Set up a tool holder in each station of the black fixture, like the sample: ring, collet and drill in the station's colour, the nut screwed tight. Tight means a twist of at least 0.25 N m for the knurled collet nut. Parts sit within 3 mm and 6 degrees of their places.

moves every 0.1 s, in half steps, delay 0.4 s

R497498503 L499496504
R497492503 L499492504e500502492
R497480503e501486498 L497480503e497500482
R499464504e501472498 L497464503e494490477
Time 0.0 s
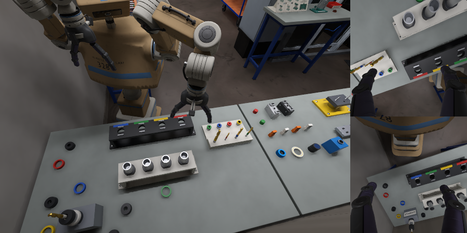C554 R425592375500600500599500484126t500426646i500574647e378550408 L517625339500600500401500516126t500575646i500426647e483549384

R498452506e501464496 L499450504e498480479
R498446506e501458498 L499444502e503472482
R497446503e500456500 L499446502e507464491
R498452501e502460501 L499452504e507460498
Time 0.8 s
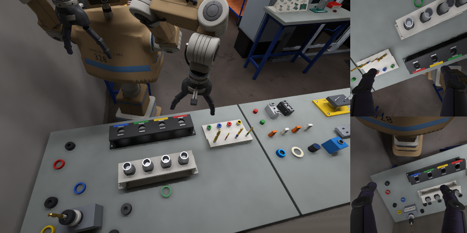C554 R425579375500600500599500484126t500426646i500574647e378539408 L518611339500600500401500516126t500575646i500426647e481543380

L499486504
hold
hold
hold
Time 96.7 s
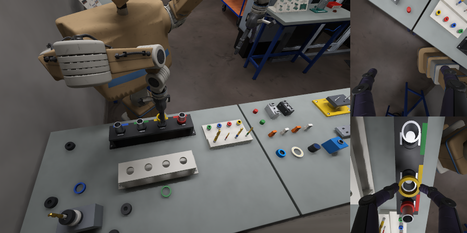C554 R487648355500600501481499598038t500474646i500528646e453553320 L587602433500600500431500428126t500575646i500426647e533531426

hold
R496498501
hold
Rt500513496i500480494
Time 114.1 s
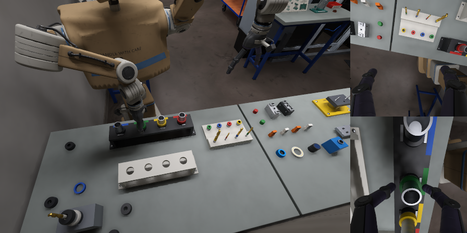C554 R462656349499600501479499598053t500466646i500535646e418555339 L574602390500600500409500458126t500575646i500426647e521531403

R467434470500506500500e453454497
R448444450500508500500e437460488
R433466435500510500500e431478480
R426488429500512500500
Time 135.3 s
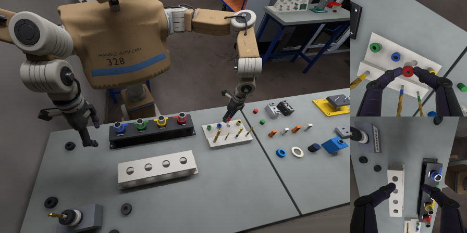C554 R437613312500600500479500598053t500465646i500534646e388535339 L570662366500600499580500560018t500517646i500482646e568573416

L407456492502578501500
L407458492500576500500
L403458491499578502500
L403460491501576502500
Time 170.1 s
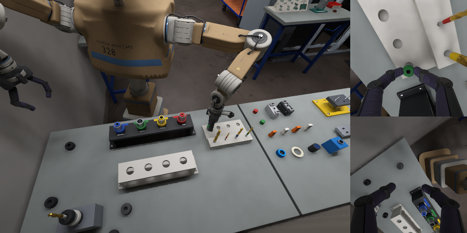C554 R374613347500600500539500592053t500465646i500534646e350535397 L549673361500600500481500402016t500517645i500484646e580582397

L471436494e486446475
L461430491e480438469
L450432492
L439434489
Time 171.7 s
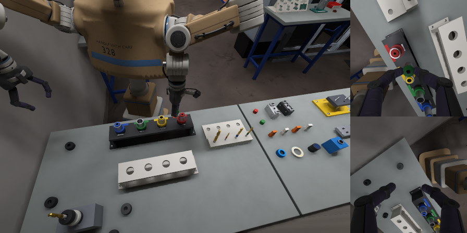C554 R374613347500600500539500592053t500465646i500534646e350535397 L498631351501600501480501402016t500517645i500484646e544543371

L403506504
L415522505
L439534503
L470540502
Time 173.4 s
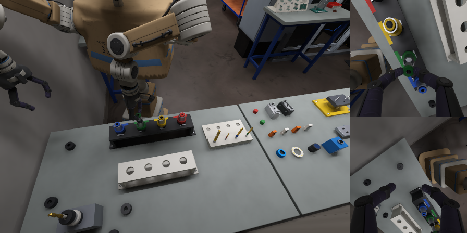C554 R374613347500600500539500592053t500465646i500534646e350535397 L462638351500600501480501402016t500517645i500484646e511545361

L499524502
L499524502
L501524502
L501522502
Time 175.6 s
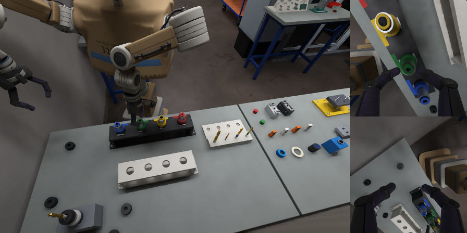C554 R374613347500600500539500592053t500465646i500534646e350535397 L462646350499600499480499402033t500525646i500475647e510550358

R497586481498466499500 L532408459
R497586481498464499500 L543416444
R497586481498464499500 L552426434502500499500
R495584480498464499500e503560468 L551438436
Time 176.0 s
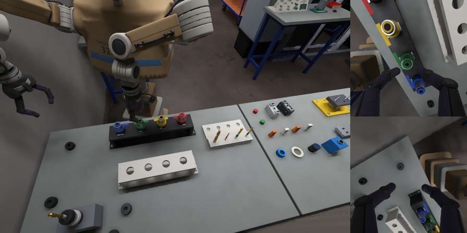C554 R373623345500600501529499596053t500465646i500534646e349539394 L463635349499600498480498402033t500525646i500475647e512545360

R495586480498464499500e501572467 L541454449
R495590482498464499500e504572470 L529466464
R498590485498464501500e505574474 L515482483
R499584489496468501500e510568478
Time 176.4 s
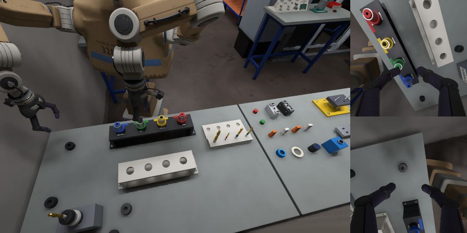C554 R373644339500600501500499600053t500465646i500534646e349552385 L474617334499600500480500402033t500525646i500475647e518537367

R500566494498480499500e506558485 L501498502
R498544499498490499500e505544491
R499522502e499526496
Re501512498 L499498504
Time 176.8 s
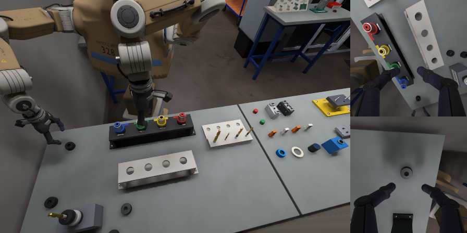C554 R372664335500600501474499597053t500465646i500534646e350568380 L477613329499600500480500402033t500525646i500475647e518535368

hold
hold
hold
hold
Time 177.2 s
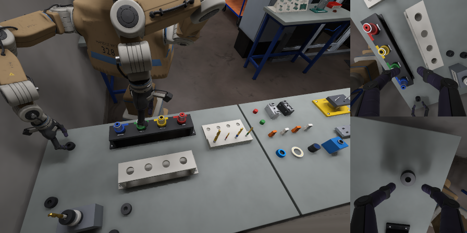C554 R372670335500600500469500595053t500465646i500534646e350573379 L477612329500600500480500402033t500525646i500475647e517535368

L501500504
hold
R501496502
L499498504
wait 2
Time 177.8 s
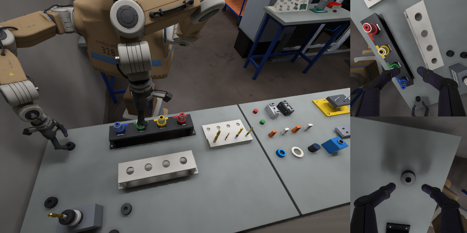C554 R372670335500600500470500595053t500465646i500534646e350573379 L477613329500600500480500402033t500525646i500475647e518535368

R498510501
R496524501
R497534503
R499538504
R499536502
R501524502
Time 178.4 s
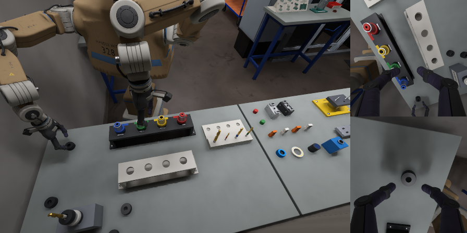C554 R371672335500600500470500595053t500465646i500534646e351575378 L477613329500600500480500402033t500525646i500475647e517535368

R501510502
hold
hold
Rt500505500i500495500
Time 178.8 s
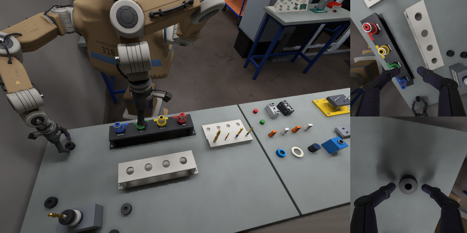C554 R371680334500600500470500595053t500465646i500534646e352581378 L477613329500600500480500402033t500525646i500475647e517535368

hold
hold
Rt500505500i500495500
Rt500505500i500495500
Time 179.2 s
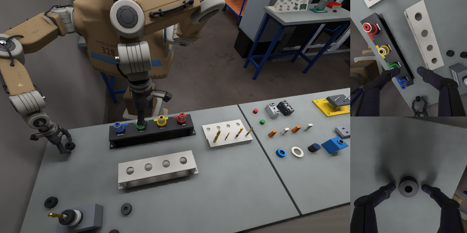C554 R371681334500600500470500595051t500466646i500534646e352581378 L477613329500600500480500402033t500525646i500475647e517535368

hold
Rt500501500i500499500
Rt500511497i500484496
Rt500521492i500469488
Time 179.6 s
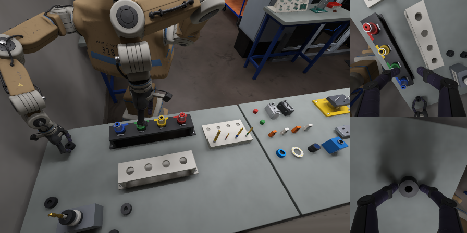C554 R371681334500600500470500595041t500471646i500529646e352581378 L477613329500600500480500402033t500525646i500475647e517535368

Rt500528488i500460481
hold
Rt500528489i500460481
hold
Rt500527489
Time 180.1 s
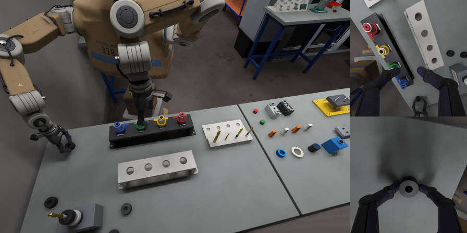C554 R371681334500600500470500595035t500474645i500526646e352581378 L477613329500600500480500402033t500525646i500475647e517535368

Ri500460480
R499494504
R499484504500498500500
R501470504500494500500
R509450507500480500500
R516436511500464500500
R526426518500448500500
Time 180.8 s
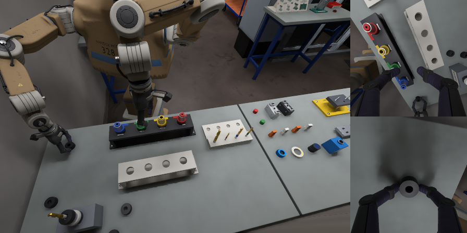C554 R371681334500600500470500595035t500475645i500526646e352581378 L477613329500600500480500402033t500525646i500475647e517535368

R537426523500440500500
R548426528500434500500
R555430532502430501500
R561434536502426501500
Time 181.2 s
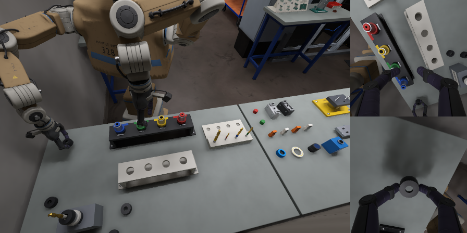C554 R373670336500600500452500588035t500475645i500526646e351570379 L477613329500600500480500402033t500525646i500475647e517535368

R562436536502426501500
R566436537500426500500
R566438537501426498500
R564440539502432499500
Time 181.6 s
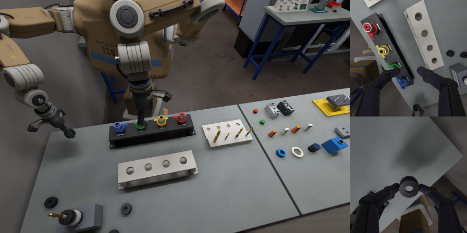C554 R382657340500600499419500559035t500475645i500526646e353561381 L477613329500600500480500402033t500525646i500475647e517535368

R562442536502438501500
R550454529500454500500
R537464523500466500500
R517480513
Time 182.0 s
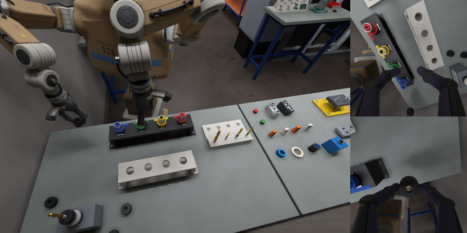C554 R398642349500600499400500501035t500475645i500526646e362547385 L477613329500600500480500402033t500525646i500475647e517535368

R505492505502494499500
R499498502
hold
B500501500
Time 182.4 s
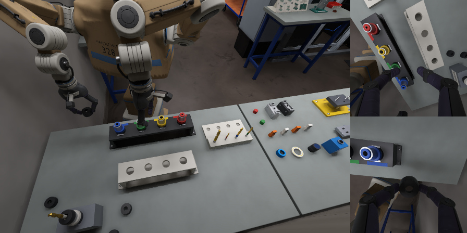C554 R408633354499600499405499470035t500475645i500526646e368541388 L477613329500600500480500402033t500525646i500475647e517535368

B499508508
B496521524
B494535539
B492544549
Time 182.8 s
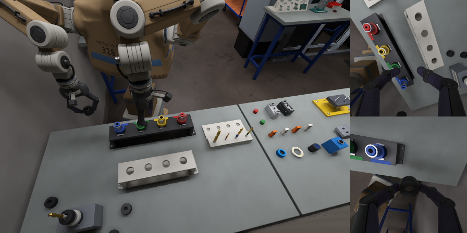C554 R408633354500600500405500469035t500475645i500526646e368541387 L477613329500600500480500402033t500525646i500475647e517535368

B491549555
R499496504 B491547554
B493539545
B495528532
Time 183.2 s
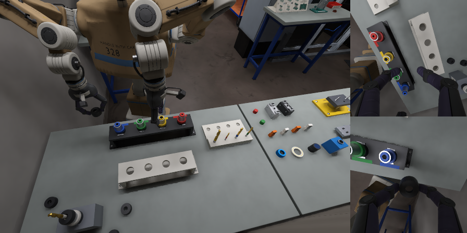C554 R426633351500600500408501461035t500475645i500526646e388541380 L497613333500600500488500401033t500525646i500475647e539535377

B498514515
hold
hold
hold
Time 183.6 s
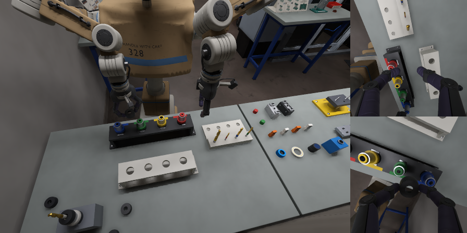C554 R457633351499600500414500449035t500475645i500526646e409541374 L530613341499600499502499400033t500525646i500475647e559535388

L507498504500500500500
hold
hold
hold
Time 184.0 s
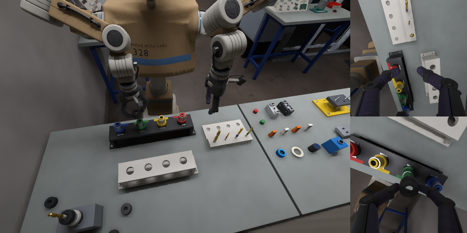C554 R460633350500600501415501447035t500475645i500526646e414541373 L534613343500600500504500400033t500525646i500475647e564535391

R498492501500484500500
R497486503500466500500
R499482504500452500500
R499480502500444500500
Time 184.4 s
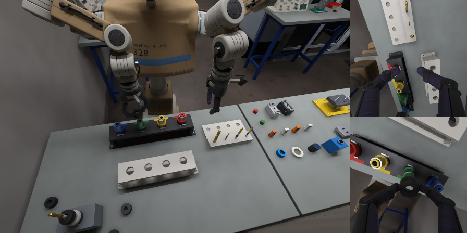C554 R462633351500600500415500447035t500475645i500526646e414541373 L535613343500600500504500400033t500525646i500475647e564535391

R499486502499452502500
R499492502498464501500
R499504502498466499500
R498514501500462500500
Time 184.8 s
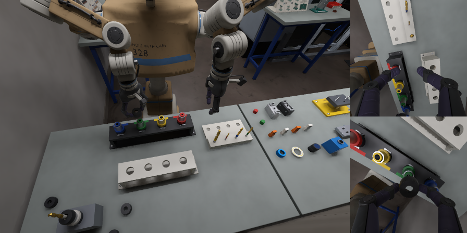C554 R461631351500600500429500430035t500475645i500526646e415539375 L534613343500600500504500400033t500525646i500475647e564535391

R497516503500460500500
R499510504500464500500
R499504504500478500500
hold
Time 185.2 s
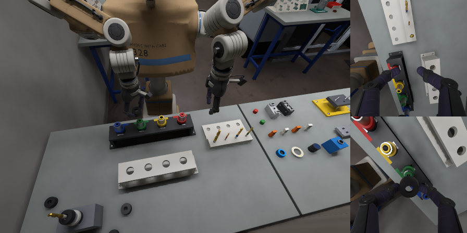C554 R461630351499600499454499411035t500475645i500526646e416537377 L535613343500600500504500400033t500525646i500475647e564535391

hold
hold
R498498501500496500500
R499500502498490499500
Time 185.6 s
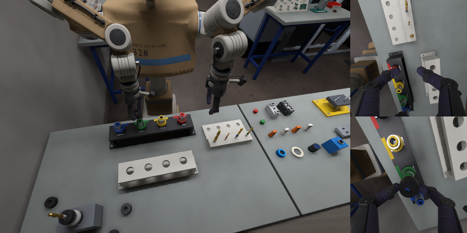C554 R461633351499600499478499403035t500475645i500526646e417538377 L534613343500600500504500400033t500525646i500475647e564535391

R499500502498488499500
R499500504500486500500
R498500501500486500500
R498500501500486500500
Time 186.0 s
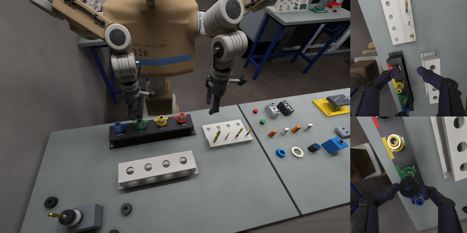C554 R461633351499600499480499402035t500475645i500526646e417538377 L534613343500600500504500400033t500525646i500475647e564535391

R499500502498484499500
R499500504498484499500
R499504504500488500500
R499512502501492498500
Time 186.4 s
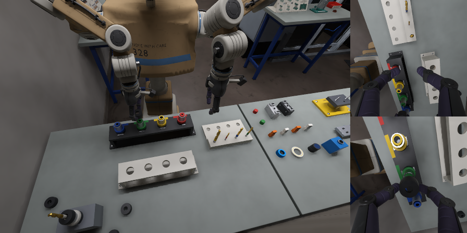C554 R462634351499600499490499401035t500475645i500526646e417538377 L535613343500600500504500400033t500525646i500475647e564535391

R499524502501494498500
R497532503500498500500
R497534503
R499530502
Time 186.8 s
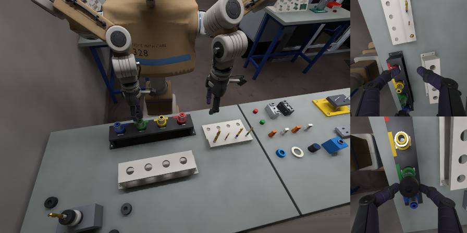C554 R462635351499600498499498400035t500475645i500526646e418538377 L534613343500600500504500400033t500525646i500475647e564535391

R499524502
R498520501
R497510503
hold
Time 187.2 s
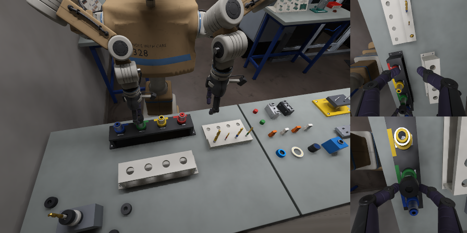C554 R462643351499600499502499400035t500475645i500526646e419542374 L534613343500600500504500400033t500525646i500475647e564535391

hold
hold
hold
R498498501501500498500t500522492i500464484
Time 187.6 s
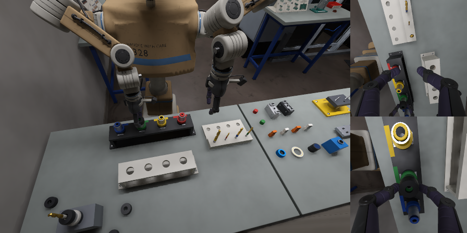C554 R462646351499600498502499400035t500475645i500526646e419544373 L534613343500600500504500400033t500525646i500475647e564535391

R498498501502506499500t500519494i500468487
R499498502502542499500t500517495i500471489
R499500502500582500500t500516495i500473490
R499500504500602500500t500515496i500475491
R499500504500606500500t500515496i500476492
R499500504500604500500t500514496i500477492
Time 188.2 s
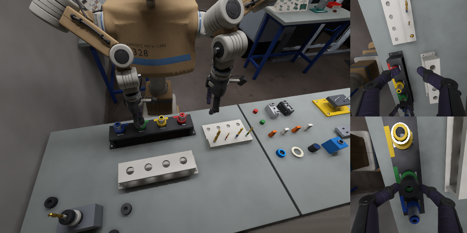C554 R462646351500600499500499400035t500475645i500526646e419544372 L535613343500600500504500400033t500525646i500475647e564535391

R499500504500604500500
R499500504500606500500i500478492e494518490
R499500504500606500500t500513496
R499500504500604500500
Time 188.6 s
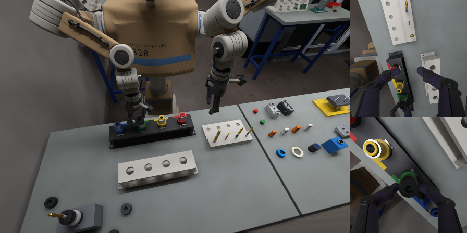C554 R462646350500600500431500428036t500474646i500526646e416549369 L534613343500600500504500400033t500525646i500475647e564535391

R499498504500604500500i500479493
R499498504500606500500
R499500504500606500500
R499500504500604500500
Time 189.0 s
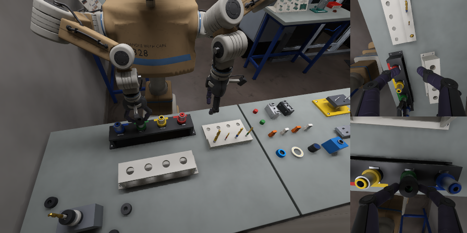C554 R462646350500600500401500488036t500474646i500526646e415552368 L534613343500600500504500400033t500525646i500475647e564535391

R499498502500602500500e501510496
R499498502500606500500e504500501
R499498504500604500500
R499498504500604500500e502500501
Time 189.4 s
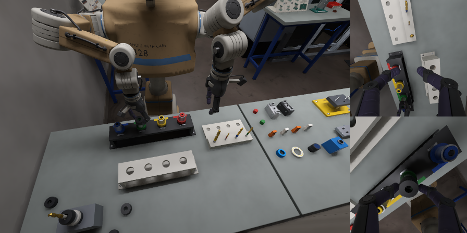C554 R462646351500600500421500561036t500474646i500526646e413556365 L534613343500600500504500400033t500525646i500475647e564535391

R499500502500606500500
R499498502500604500500e504498501
R499498502501604498500
R499498502500604500500e504498501
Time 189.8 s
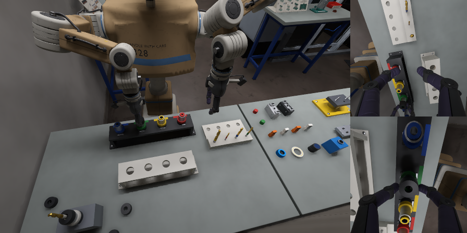C554 R462646351500600500484500599036t500473646i500526646e413558365 L534613343500600500504500400033t500525646i500475647e564535391

R499498502500606500500
R499498502500604500500e502498501
R498498501501602498500e500498500
R497498503501604498500e501504498
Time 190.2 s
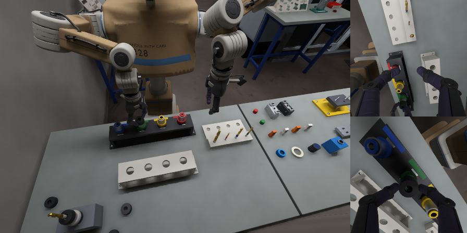C554 R462646351500600499558500581036t500474646i500526646e413558365 L534613343500600500504500400033t500525646i500475647e564535391

R499498504501604498500e500502500
R499498502500604500500
R499498502500604500500e504502499
R498498501501604498500
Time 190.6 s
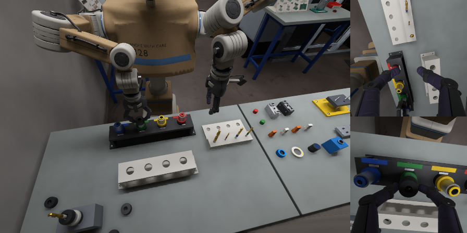C554 R462646351500600500600500508036t500473646i500526646e413557365 L534613343500600500504500400033t500525646i500475647e564535391

R497498503501598498500e499506498
R497498503500562500500
hold
R499498502500504500500
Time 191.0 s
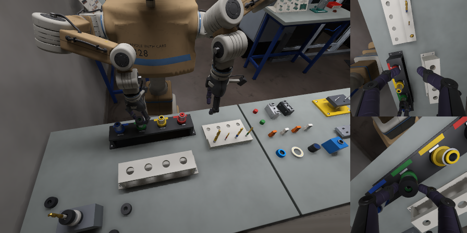C554 R462647351500600500583500444036t500473646i500526646e413557365 L534613343500600500504500400033t500525646i500475647e564535391

hold
hold
Rt500510498i500485496
Rt500503499i500495499
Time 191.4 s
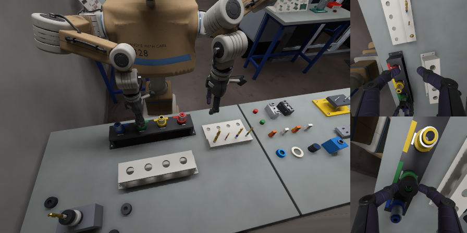C554 R462647351500600500548500412036t500473646i500526646e413558365 L535613343500600500504500400033t500525646i500475647e564535391

Rt500499500i500501500
Rt500497500i500503500
Rt500496500i500505500
hold
R497498503
Rt500498500
R499498504500494500500i500501500
R499498504500456500500
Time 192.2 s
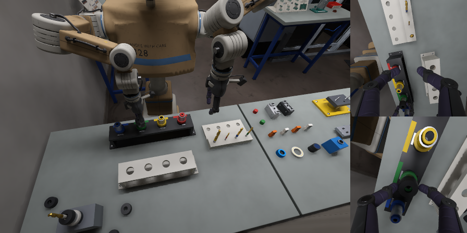C554 R462647350500600500548500413042t500470646i500529646e413558365 L534613343500600500504500400033t500525646i500475647e564535391

R499498502498414499500
R498498501498394499500
R497496503500392500500
R499498504500390500500e510480509
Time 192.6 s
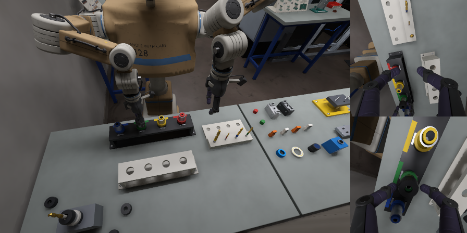C554 R462647351500600500550500413048t500467646i500531646e413558365 L534613343500600500504500400033t500525646i500475647e564535391

R499498502500392500500
R499498502500390500500
R498496501500392500500
R497496503500392500500e511478513
